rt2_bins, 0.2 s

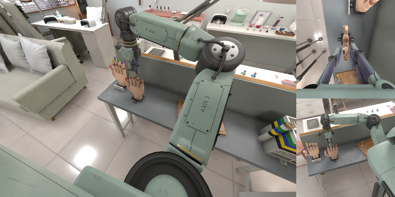R 671 283 213, 0 0 -100, 100 -10 0, 26. Base. Camera 229 28 565, 62 23 -75, 35 -93 0

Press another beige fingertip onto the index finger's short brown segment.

0 128 128 138 128 128 128 201 128 128 128
